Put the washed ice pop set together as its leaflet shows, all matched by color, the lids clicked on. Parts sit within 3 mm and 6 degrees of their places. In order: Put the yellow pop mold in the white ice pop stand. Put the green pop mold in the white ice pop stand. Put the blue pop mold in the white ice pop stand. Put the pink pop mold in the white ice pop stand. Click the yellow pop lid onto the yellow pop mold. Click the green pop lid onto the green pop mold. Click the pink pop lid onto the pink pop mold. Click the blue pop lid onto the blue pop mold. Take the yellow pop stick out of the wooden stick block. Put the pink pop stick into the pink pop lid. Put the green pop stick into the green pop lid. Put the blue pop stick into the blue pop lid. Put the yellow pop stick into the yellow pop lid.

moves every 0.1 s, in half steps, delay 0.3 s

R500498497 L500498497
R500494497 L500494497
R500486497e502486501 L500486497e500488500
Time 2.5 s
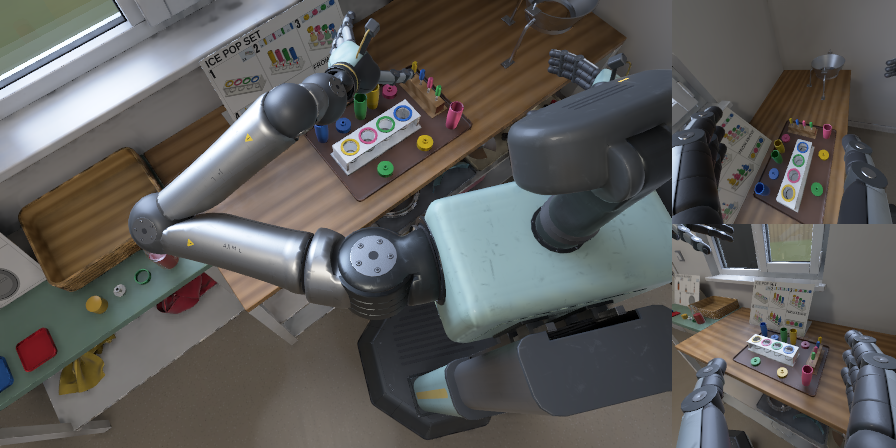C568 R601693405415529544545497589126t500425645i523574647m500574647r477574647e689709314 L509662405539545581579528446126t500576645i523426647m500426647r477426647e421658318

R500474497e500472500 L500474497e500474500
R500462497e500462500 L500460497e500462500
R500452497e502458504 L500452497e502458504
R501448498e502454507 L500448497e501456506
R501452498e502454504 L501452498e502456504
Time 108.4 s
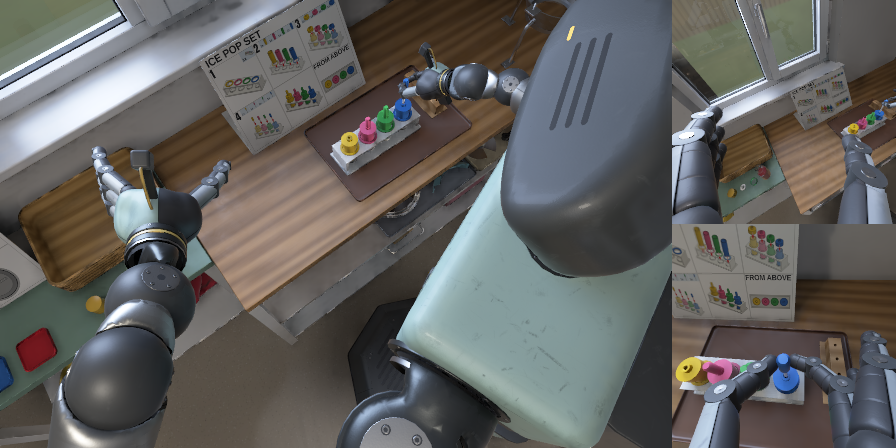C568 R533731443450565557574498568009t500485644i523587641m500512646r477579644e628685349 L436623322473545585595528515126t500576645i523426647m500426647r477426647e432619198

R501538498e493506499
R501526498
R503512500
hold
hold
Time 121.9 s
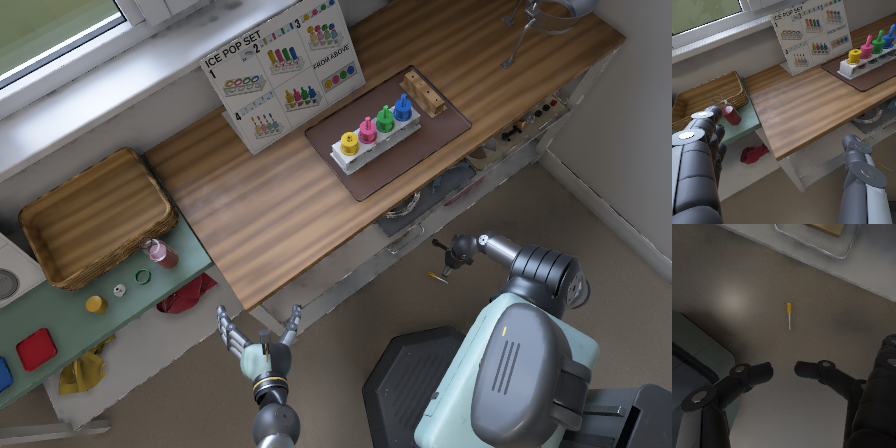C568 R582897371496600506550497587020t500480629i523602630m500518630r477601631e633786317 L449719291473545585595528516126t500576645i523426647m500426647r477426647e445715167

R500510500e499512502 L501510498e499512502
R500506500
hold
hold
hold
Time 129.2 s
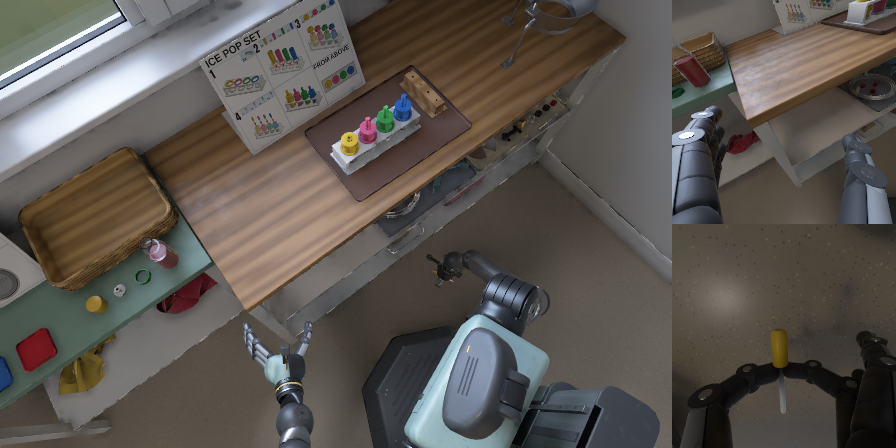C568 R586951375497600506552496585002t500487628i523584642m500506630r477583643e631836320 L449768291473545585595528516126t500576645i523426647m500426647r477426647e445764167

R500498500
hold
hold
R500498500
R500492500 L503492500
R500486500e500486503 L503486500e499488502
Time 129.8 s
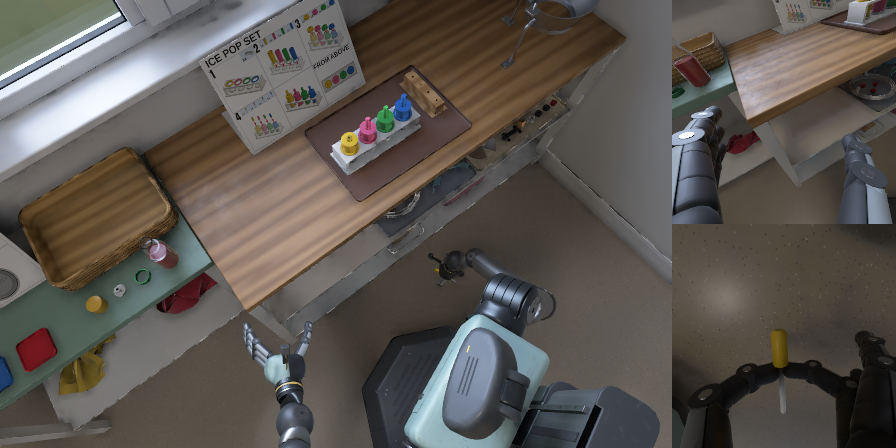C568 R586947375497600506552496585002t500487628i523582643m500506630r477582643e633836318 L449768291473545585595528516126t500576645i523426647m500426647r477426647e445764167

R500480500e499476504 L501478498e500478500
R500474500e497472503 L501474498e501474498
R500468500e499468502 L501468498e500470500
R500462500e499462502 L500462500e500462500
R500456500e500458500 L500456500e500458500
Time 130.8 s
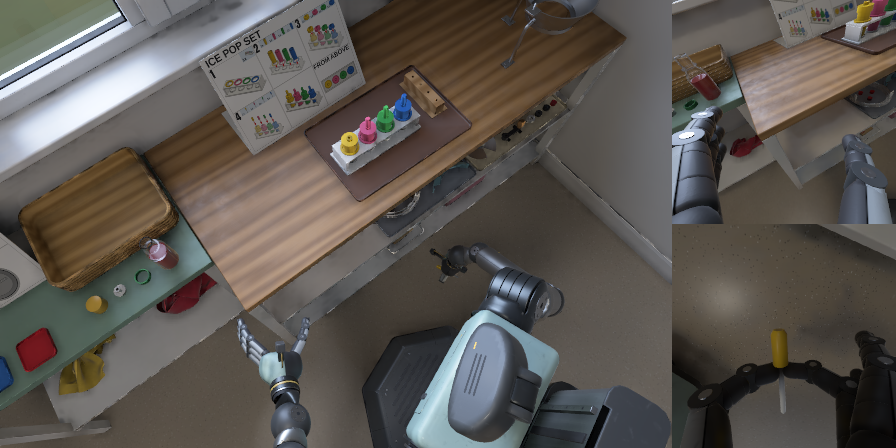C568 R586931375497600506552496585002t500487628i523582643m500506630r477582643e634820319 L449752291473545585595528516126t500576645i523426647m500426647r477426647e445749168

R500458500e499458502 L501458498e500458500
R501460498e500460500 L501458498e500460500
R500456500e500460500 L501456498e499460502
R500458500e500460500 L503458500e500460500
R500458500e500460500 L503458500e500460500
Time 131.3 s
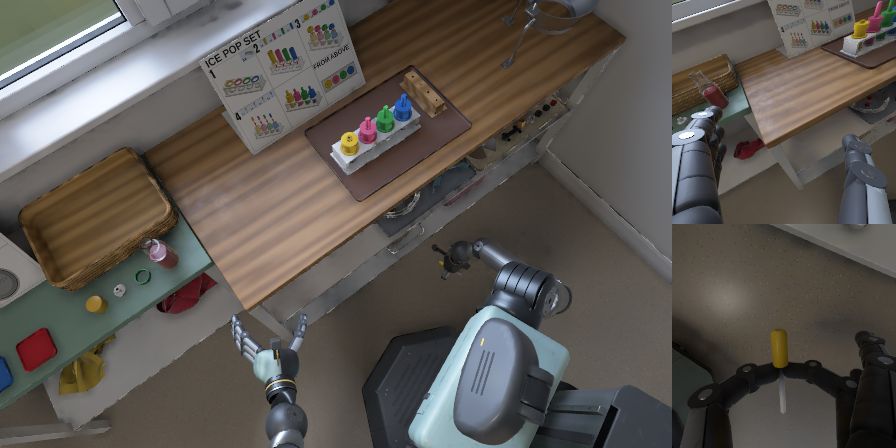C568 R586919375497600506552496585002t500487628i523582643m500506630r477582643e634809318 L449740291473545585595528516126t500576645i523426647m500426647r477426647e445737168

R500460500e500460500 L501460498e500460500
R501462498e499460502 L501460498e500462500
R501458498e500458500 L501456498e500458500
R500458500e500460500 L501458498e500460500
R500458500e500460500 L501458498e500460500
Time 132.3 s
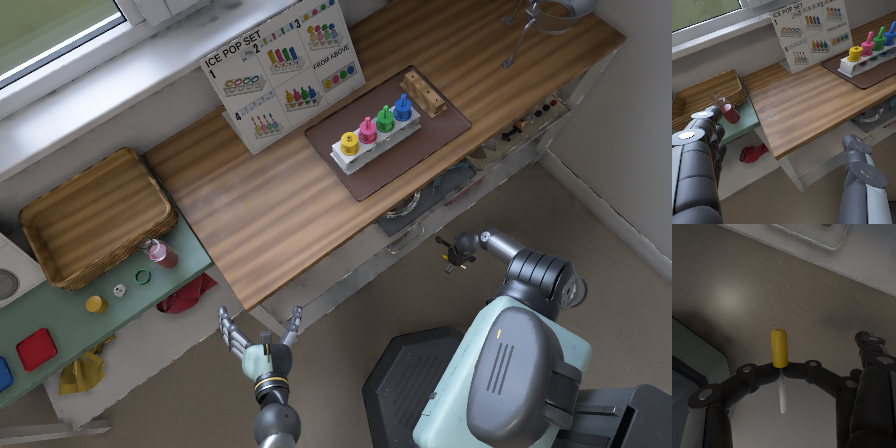C568 R586897375497600506552496585002t500487628i523582643m500506630r477582643e634786319 L449718291473545585595528516126t500576645i523426647m500426647r477426647e445715168

R502458501e499458502 L501458498e500460500
R500458500e499458502 L501456498e500458500
R500458500e499460502 L501458498e500458500
R500456500e500458500 L501456498e500458500
R501458498e498460499 L503458500e500460500
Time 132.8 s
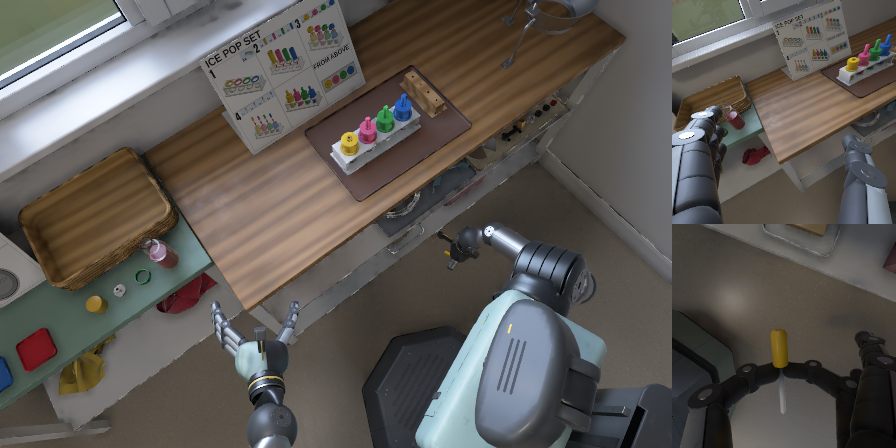C568 R586886375497600506552496585002t500487628i523582643m500506630r477582643e634775319 L449706291473545585595528516126t500576645i523426647m500426647r477426647e445704168

R501458498e500460500 L503458500e500460500
R501458498e500460500 L501456498e499460502
R500460500e499460502 L501460498e500460500
R500458500e499460502 L501458498e500460500
R500458500e499460502 L503458497e500460500
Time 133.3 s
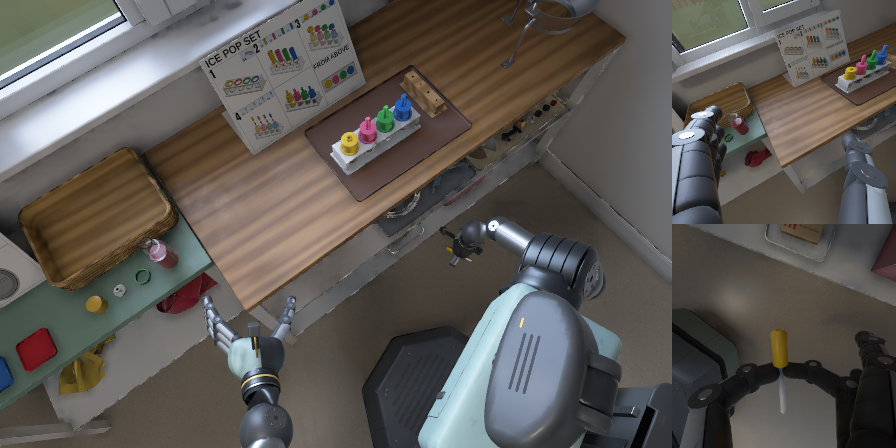C568 R586874375497600506552496585002t500487628i523582643m500506630r477582643e634764318 L449695291473545585595528516126t500576645i523426647m500426647r477426647e445692168

R500458500e500458500 L501456498e500458500
R501460498e500460500 L503458500e500460500
R503460500e500460500 L501460498e499462502
R502458501e500460500 L501458498e500460500
R500460500e499462502 L503460500e500462500
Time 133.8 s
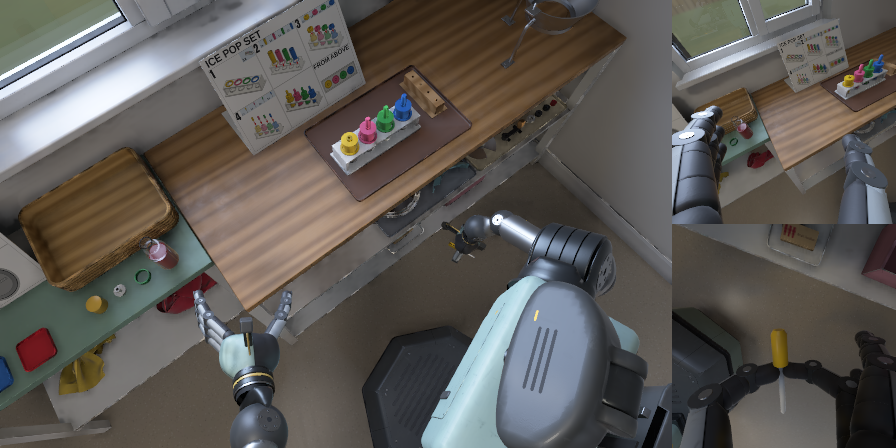C568 R586863375497600506552496585002t500487628i523582643m500506630r477582643e634753318 L449684291473545585595528516126t500576645i523426647m500426647r477426647e445681168

R500460500e499462502 L503460500e500462500
R501462498e497460500 L503462497e500462500
R501466498e496460502 L503466497e503462497
R500470497e495464503 L501470498e502466494
R500478500e497474503 L501478498e501476498
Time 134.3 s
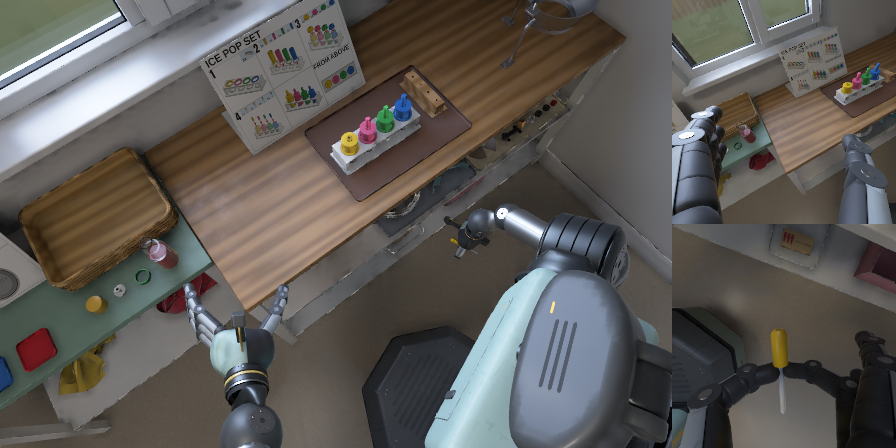C568 R586853375497600506552496585002t500487628i523582643m500506630r477582643e634742319 L449673291473545585595528516126t500576645i523426647m500426647r477426647e445670168

R500484500e499484502 L501484498e500486500
L501490498e500494500
hold
hold
hold
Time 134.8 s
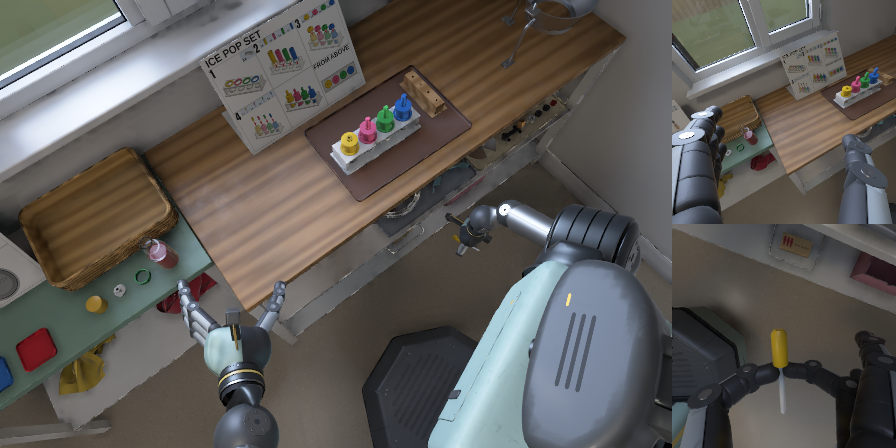C568 R586848375497600506552496585002t500487628i523582643m500506630r477582643e633735319 L449668291473545585595528516126t500576645i523426647m500426647r477426647e445665167

R501494498 L501494498
R501486498e500488500 L503486500e499488502
R503474500e499474502 L503472500e500474500
R502462501e499462502 L503460497e500462500
R500452500e501458498 L503452497e499456502
R501442498e504456495 L501444498e498452506
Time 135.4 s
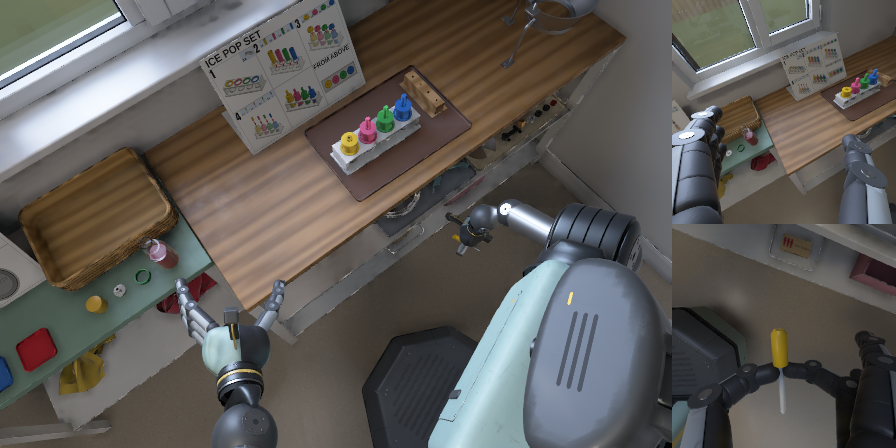C568 R586845375497600506552496585002t500487628i523582643m500506630r477582643e633733319 L449665291473545585595528516126t500576645i523426647m500426647r477426647e445662167

R501450498e503458497 L501450498e498456506
R500456500e500458500 L503454500e499458502
R501460498e499460502 L503458500e500458500
R501456498e500458500 L501456498e500458500
R501456498e499458502 L503458497e500460500
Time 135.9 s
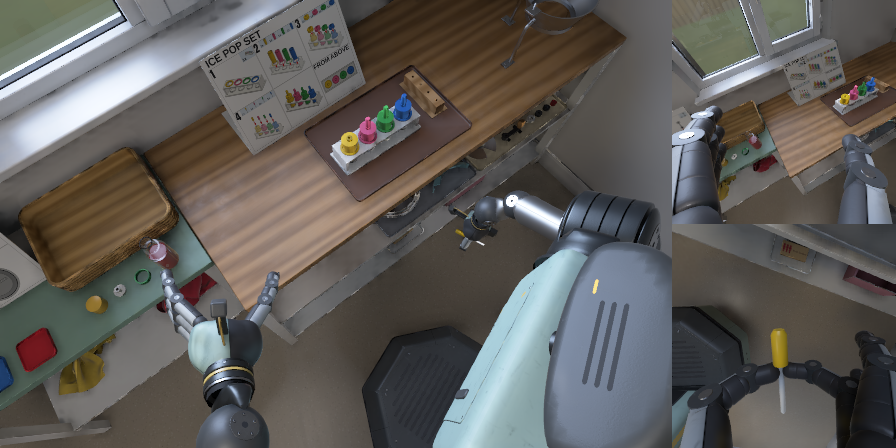C568 R586832375497600506552496585002t500487628i523582643m500506630r477582643e634721318 L449652291473545585595528516126t500576645i523426647m500426647r477426647e445650168

R500458500e499458502 L504458498e500458500
R502460501e499460502 L503458500e500460500
R502458501e500460500 L501456498e499460502
R501460498e499460502 L501460498e500462500
R501460498e499460502 L501460498e500460500
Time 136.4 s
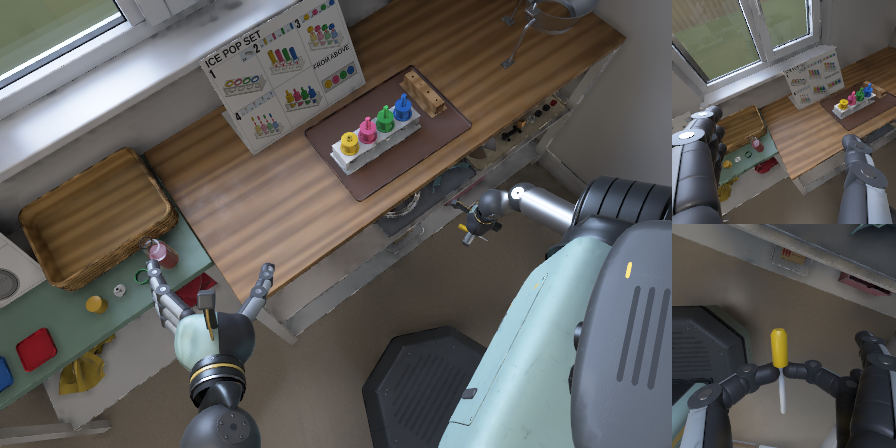C568 R586820375497600506552496585002t500487628i523582643m500506630r477582643e634710318 L449641291473545585595528516126t500576645i523426647m500426647r477426647e445638168

R501458498e499460502 L503458497e500460500
R500460500e497460500 L503460497e501462498
R501470498e495462503 L503470500e504464495
R501482498e495476503 L503482500
hold
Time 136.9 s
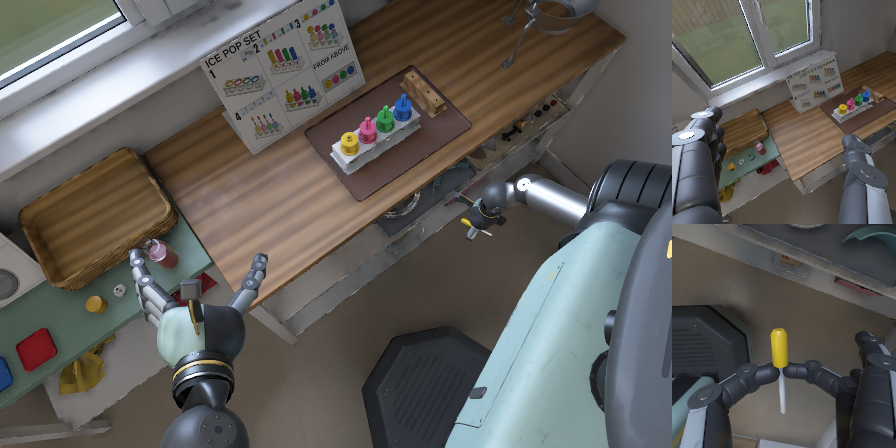C568 R586809375497600506552496585002t500487628i523582643m500506630r477582643e634699319 L449630291473545585595528516126t500576645i523426647m500426647r477426647e445627168

hold
R500498500
hold
hold
R500478497500500503500
R500454497502500504500
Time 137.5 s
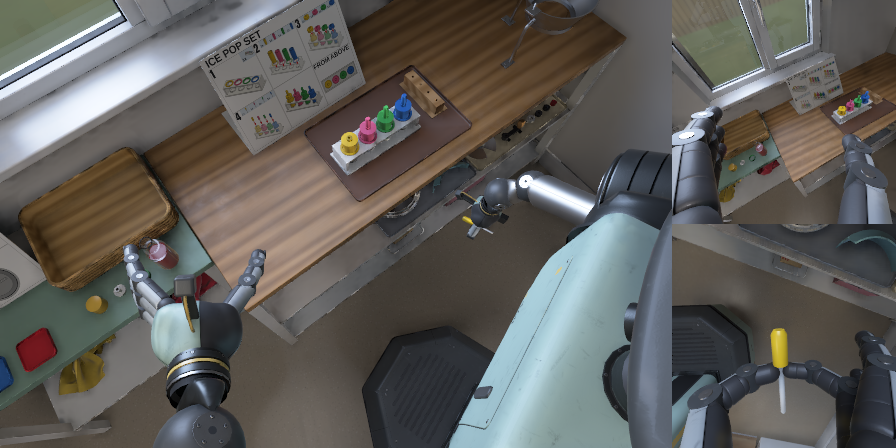C568 R586807375497600506552496585002t500487628i523582643m500506630r477582643e633696319 L449628291473545585595528516126t500576645i523426647m500426647r477426647e445624167

R498430496504502508500
R495408496504502511500
R495398496504502511500e536476472
R494394495504502511500e533476478
R493394496506502512500e528478482
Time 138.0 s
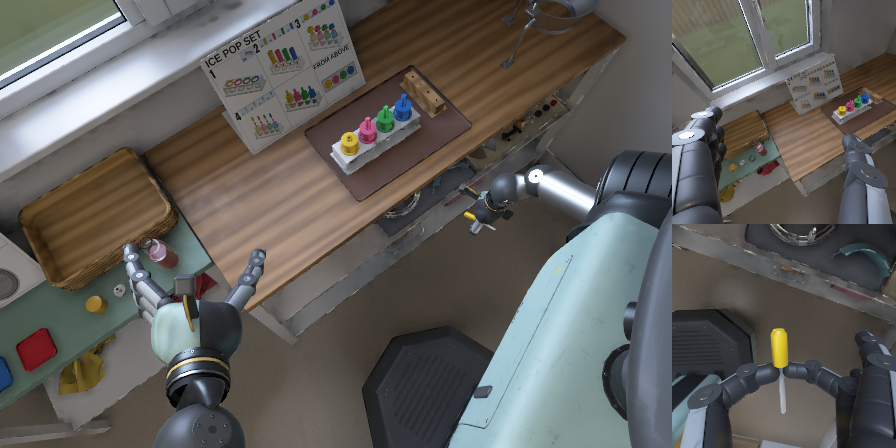C568 R585793374492599508553497585002t500487628i523582643m500506630r477582643e639692313 L449628291473545585595528516126t500576645i523426647m500426647r477426647e445624167

R491396498506502512500
R484398500507504513500
R472402503509504515500
R453416510512506520500
R432430520515510523500
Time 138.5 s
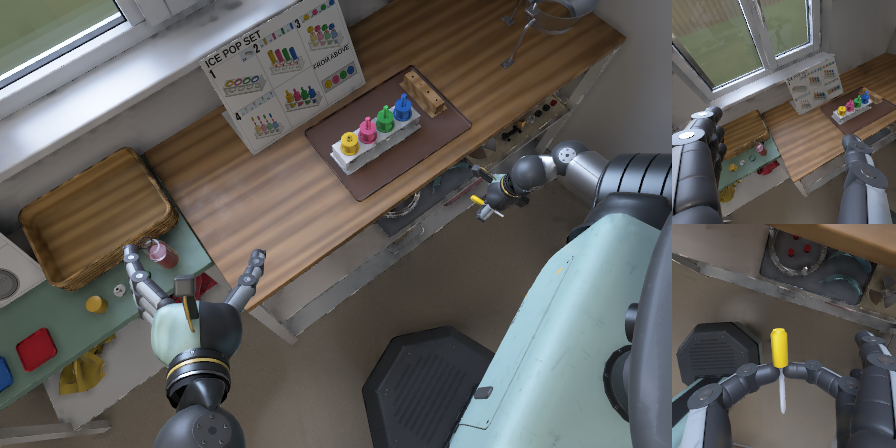C568 R582765373481597514555498583002t500487628i523582643m500506630r477582643e647686307 L449628291473545585595528516126t500576645i523426647m500426647r477426647e445624167

R420444525518512522500
R413452527522512523500
R413456527521512525500
R416456527521514525500
R413456527522514523500
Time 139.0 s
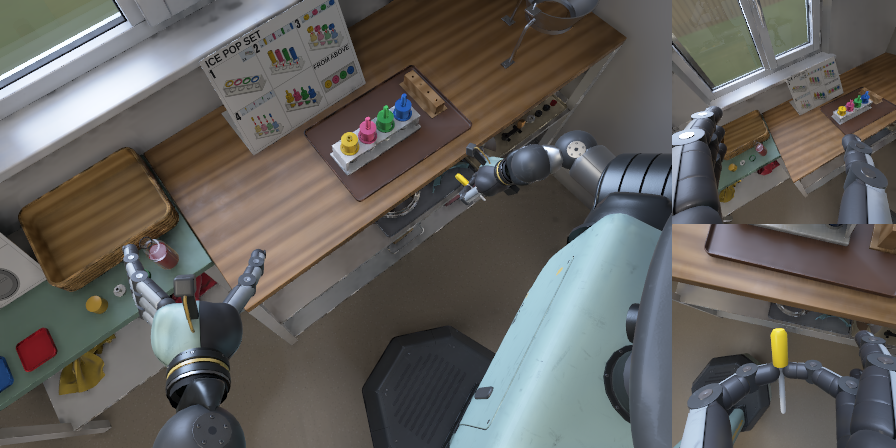C568 R563747379465588531563497578002t500487628i523582643m500506630r477582643e642691302 L449628291473545585595528516126t500576645i523426647m500426647r477426647e445624167

R415456529522514523500
R412456529524514525500e433526456
R416460530522514523500e432524460
R422466532524516522500
R428472531526518519500
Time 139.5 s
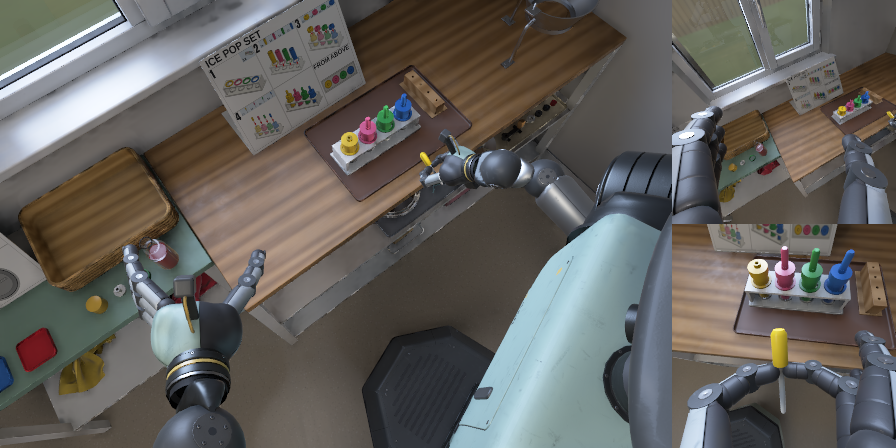C568 R539735387452571552572498569002t500487628i523582643m500506630r477582643e625699290 L449628291473545585595528516126t500576645i523426647m500426647r477426647e445624167

R438480532527520514500
R447488534527520512500
R455494533528522510500e438512501
R459496534528524510500e448512517
R462498534526524509500e444512521
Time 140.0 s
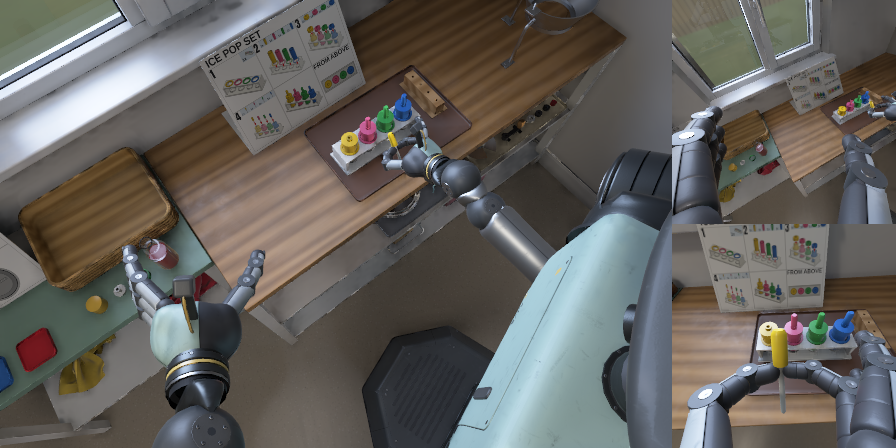C568 R519727396452549573583496556002t500487628i523582643m500506630r477582643e604705283 L449628291473545585595528516126t500576645i523426647m500426647r477426647e445624167

R462498534525522507500e440510526
R459498534525522507500e441510537
R461498535525522507500e434508539
R461498535526524509500e429504543
R459496534526522509500e424500552
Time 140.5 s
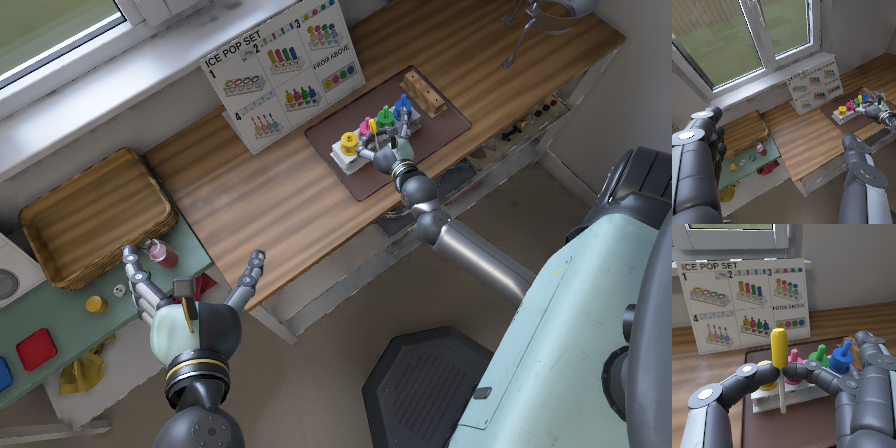C568 R508726406467525591593492536002t500487628i523582643m500506630r477582643e589708289 L449628291473545585595528516126t500576645i523426647m500426647r477426647e445624167

R461496535525522507500e422494558
R464500535524520509500e416488558
R469508529519516508500e418484550
R478520521513512506500e430482541
R490530510507508504500e454486535
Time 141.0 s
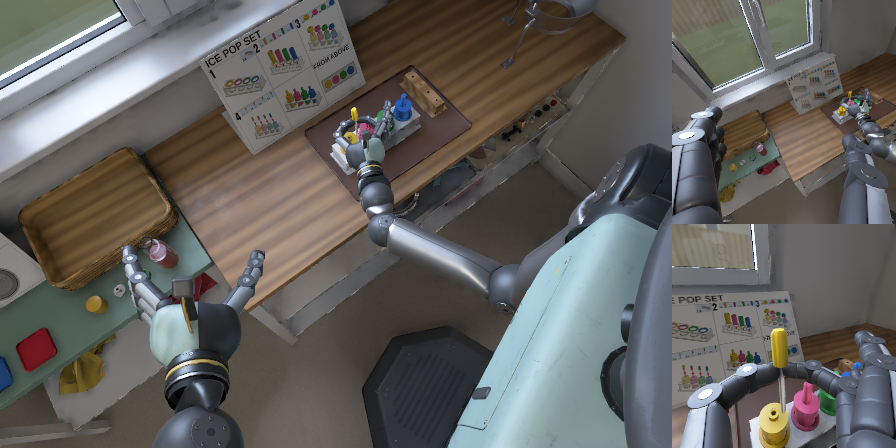C568 R497725416486500599599494514002t500487628i523582643m500506630r477582643e569707303 L449628291473545585595528516126t500576645i523426647m500426647r477426647e445624167

R499532502e471490523
R504522501
hold
hold
hold
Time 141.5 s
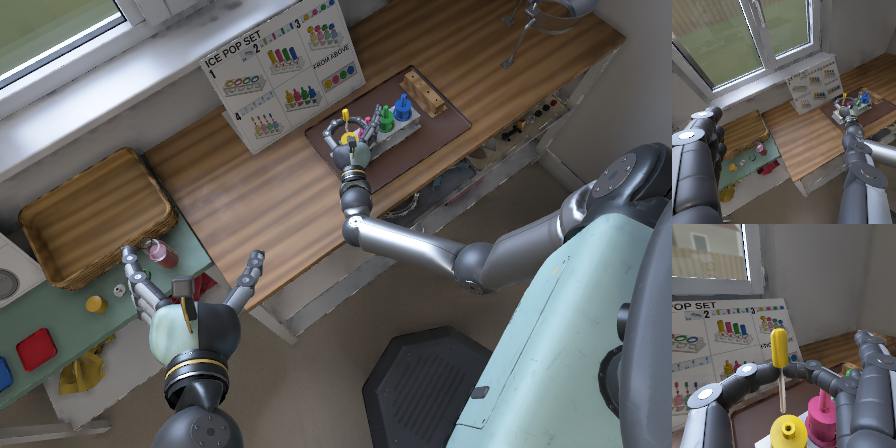C568 R494731419492493599600496508002t500487628i523582643m500506630r477582643e558704310 L449628291473545585595528516126t500576645i523426647m500426647r477426647e445624167

R504510501498500499500
R507522504496500499500
R506522505
R505518504
R503516500
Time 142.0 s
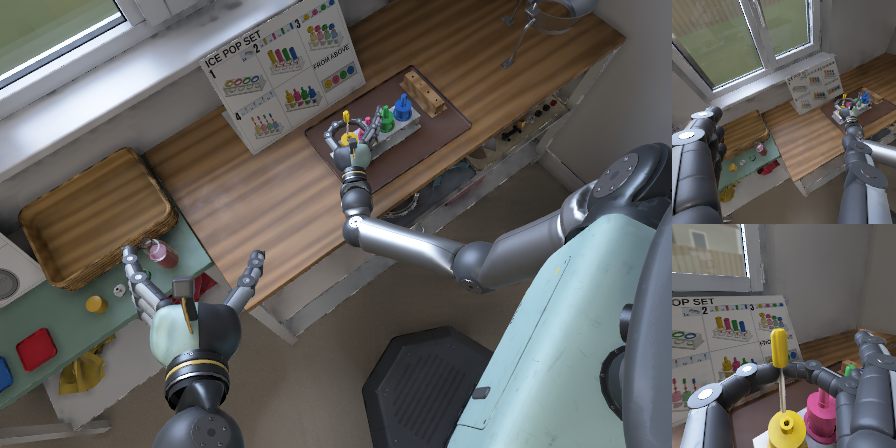C568 R495734419492494600600495508002t500487628i523582643m500506630r477582643e558704310 L449628291473545585595528516126t500576645i523426647m500426647r477426647e445624167

R503514500
R503508500
hold
hold
hold
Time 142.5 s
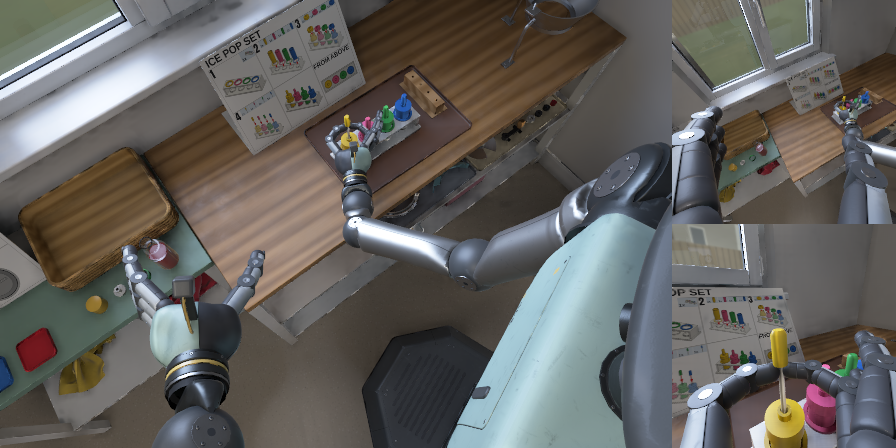C568 R495738419492495600600496508002t500487628i523582643m500506630r477582643e555703311 L449628291473545585595528516126t500576645i523426647m500426647r477426647e445624167

hold
hold
R504498501
R506498502
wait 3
R503512500
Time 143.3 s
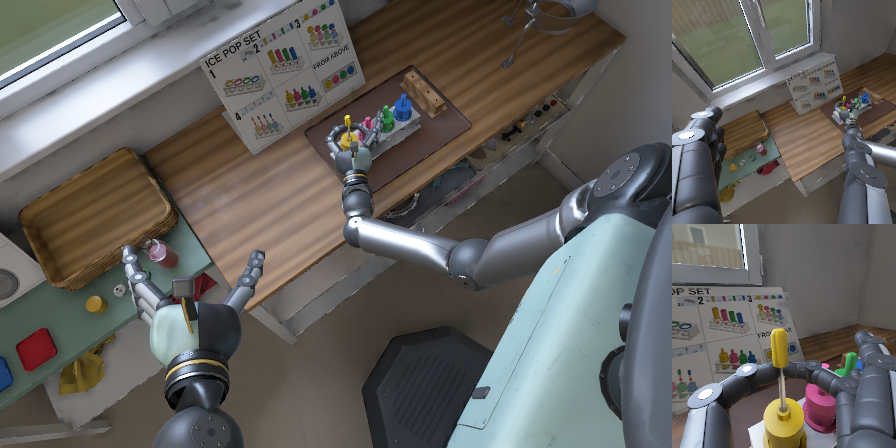C568 R495738420492495600600496508002t500487628i523582643m500506630r477582643e556703311 L449628291473545585595528516126t500576645i523426647m500426647r477426647e445624167

R503524500
R502530501
R502532501
R503526500
R503520500500500500500
R503510500
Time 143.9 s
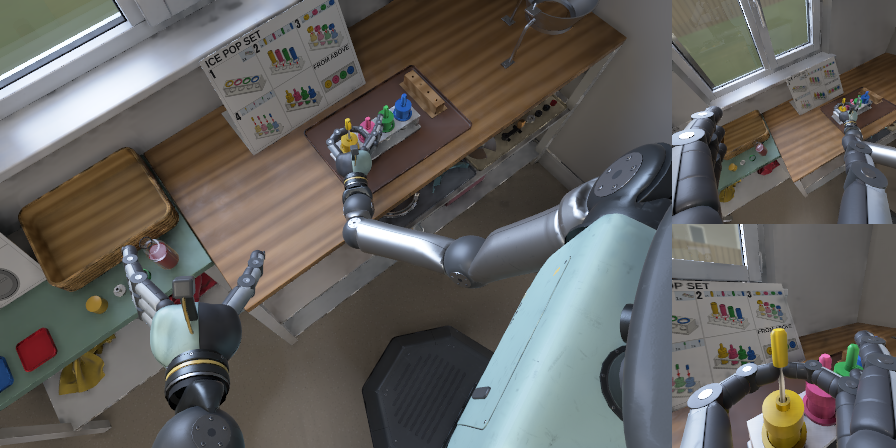C568 R495744420492495600600496508002t500487628i523582643m500506630r477582643e551701314 L449628291473545585595528516126t500576645i523426647m500426647r477426647e445624167

hold
hold
hold
Re493494512
hold
Rm500497499e490492518
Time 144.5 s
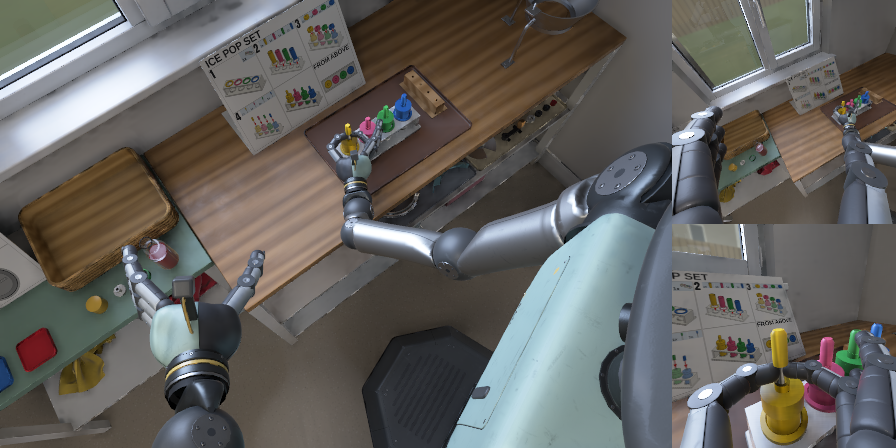C568 R495748419492495600600496508002t500487628i523582643m500506630r477582643e548699315 L449628291473545585595528516126t500576645i523426647m500426647r477426647e445624167

Rt500501500m500499500
R503498500t500499500m500501500
hold
Rt500498500m500501499
hold
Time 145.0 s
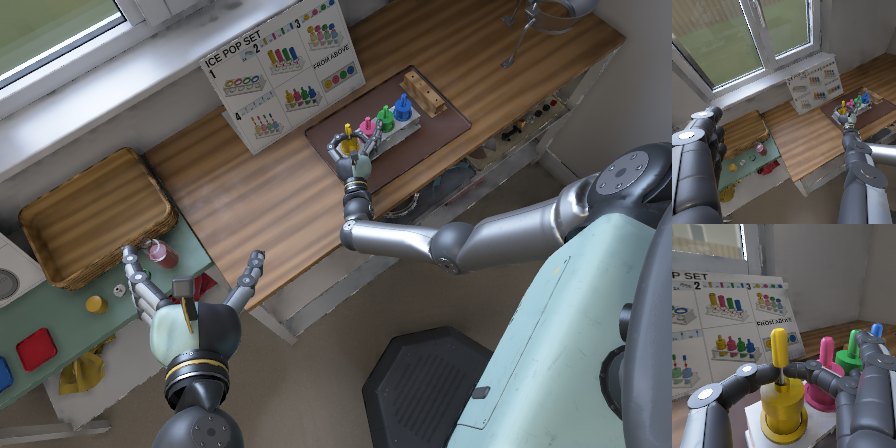C568 R495748420492495600600495508002t500487629i523582643m500507631r477582643e547698318 L449628291473545585595528516126t500576645i523426647m500426647r477426647e445624167

Rt500496500m500503500
Rt500493500i500507496m500508500r500507496
Rt500490501i500513492m500512500r500512493
Rt500489501i500513491m500514500r500513491
Rt500488500i500513491m500514500r500512492
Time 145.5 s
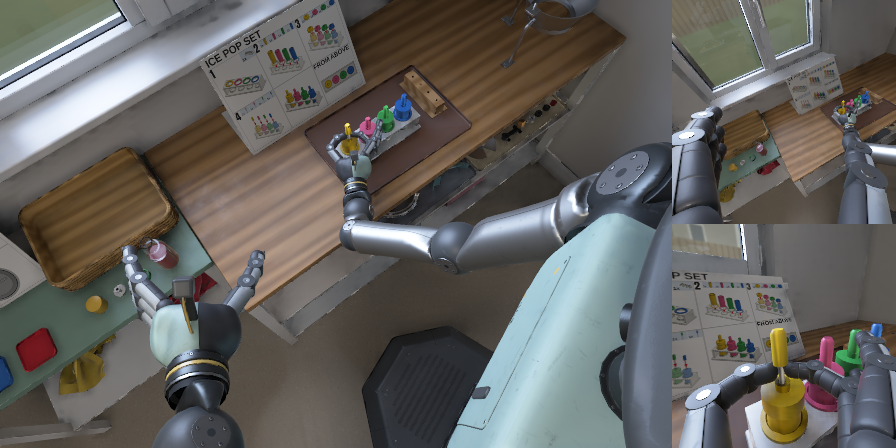C568 R495748419492495600600496508008t500484629i523582643m500509631r477582643e547698318 L449628291473545585595528516126t500576645i523426647m500426647r477426647e445624167

Ri500510493r500510493
Rt500495500
Rt500499500i500503497r500503497
Rr500502498
Ri500503497r500503497
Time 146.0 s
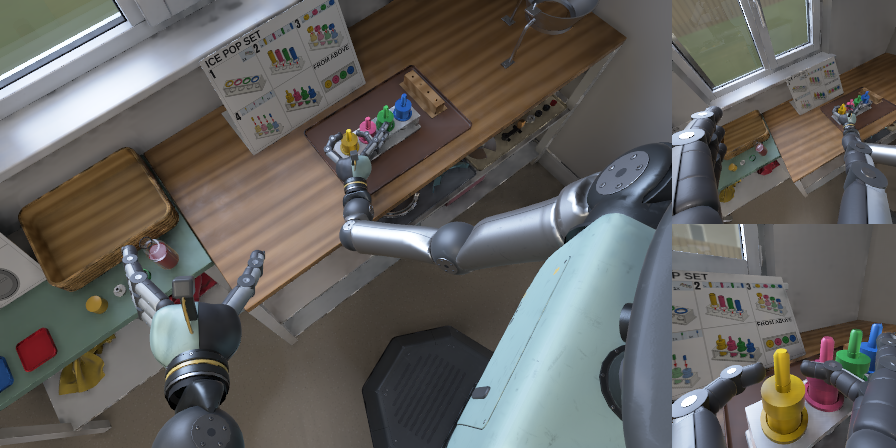C568 R495748419492495600600496508039t500470629i523601631m500526631r477600631e547698318 L449628291473545585595528516126t500576645i523426647m500426647r477426647e445624167

Ri500502498r500503497
Rr500504496
hold
Rr500503498
Ri500503498
Rr500503497
R504496498i500504496
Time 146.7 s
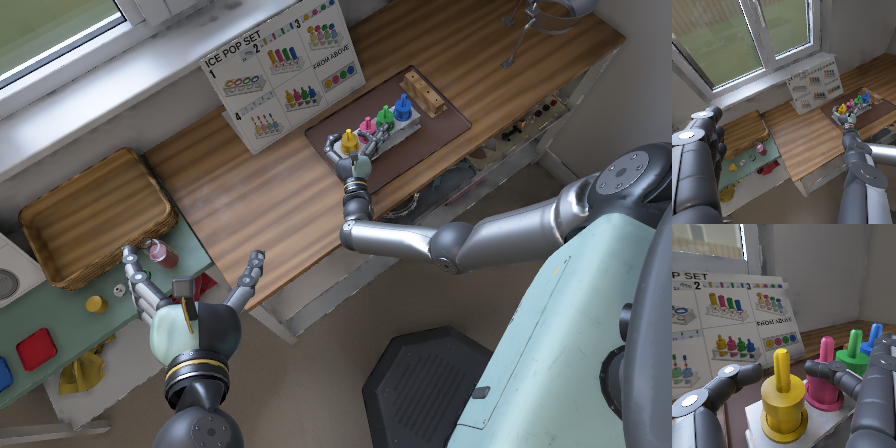C568 R495748419492495600600496508040t500470629i523598633m500528631r477600631e547698318 L449628291473545585595528516126t500576645i523426647m500426647r477426647e445624167

R504492485r500501499
R507486469
R509476458
R510466454494498501500
R508456462487494500500
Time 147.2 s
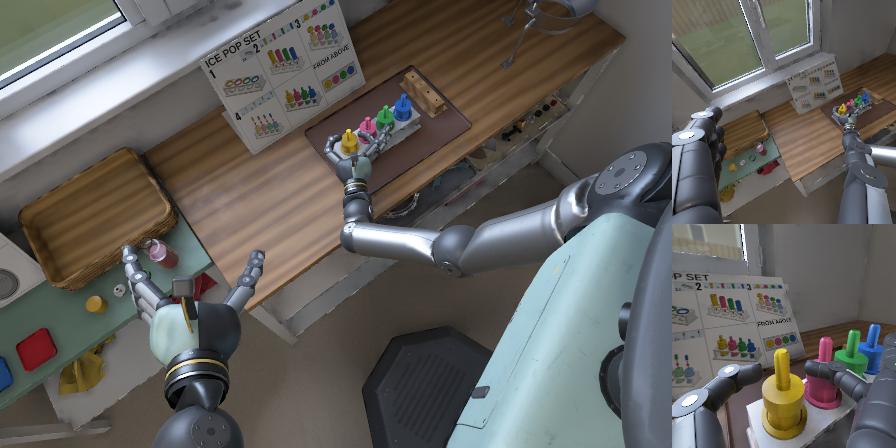C568 R495746416492495600600495508040t500470629i523602630m500528631r477603629e550700314 L449628291473545585595528516126t500576645i523426647m500426647r477426647e445624167

R507450472482492500500
R506444479479490501500e571518483
R505440481477490502500e561512488
R504438483477490502500
R504442483479490501500
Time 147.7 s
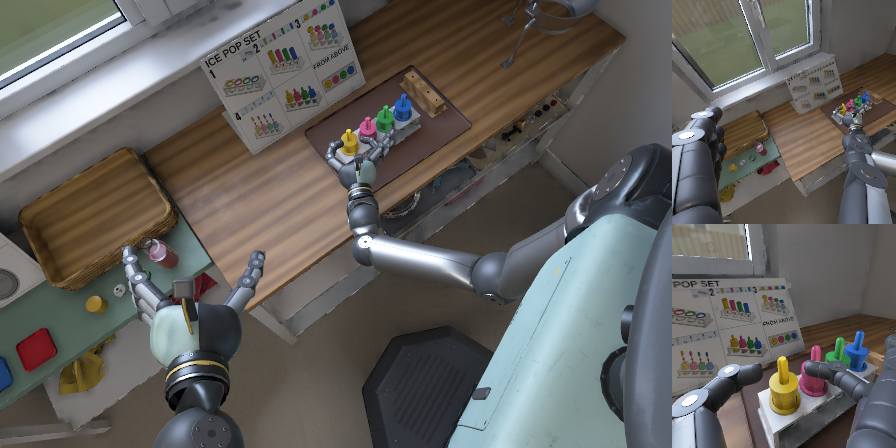C568 R497735407487508599599496514040t500470629i523602629m500528631r477603629e571707304 L449628291473545585595528516126t500576645i523426647m500426647r477426647e445624167

R504454485483492499500
R505468491490494500500
R503484497494498501500
hold
hold
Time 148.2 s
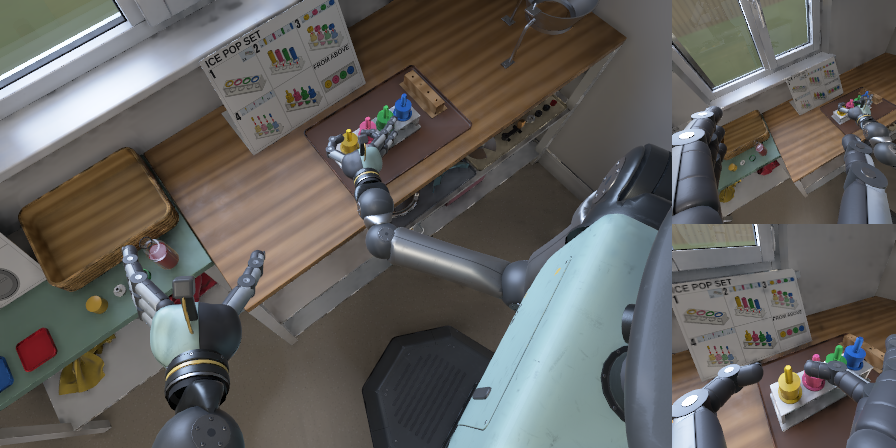C568 R497722402479525594598500522040t500470629i523602629m500528631r477603629e579709301 L449628291473545585595528516126t500576645i523426647m500426647r477426647e445624167

R504498501
hold
hold
hold
hold
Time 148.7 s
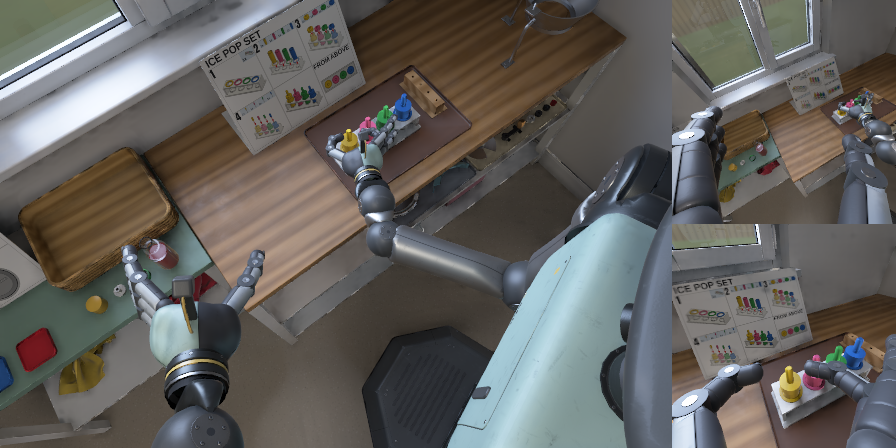C568 R497722402479526594598500522040t500470629i523602629m500528631r477603629e579709301 L449628291473545585595528516126t500576645i523426647m500426647r477426647e445624167

hold
hold
hold
hold
hold
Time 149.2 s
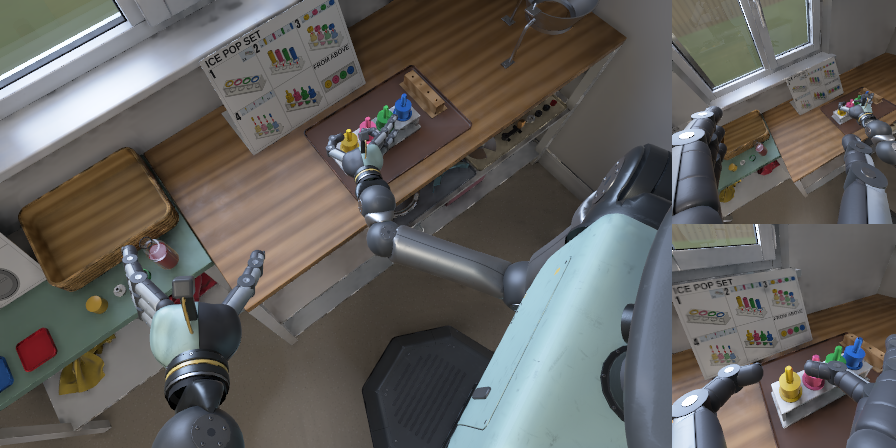C568 R497722402479526594598500522040t500470629i523602629m500528631r477603629e579709301 L449628291473545585595528516126t500576645i523426647m500426647r477426647e445624167

done
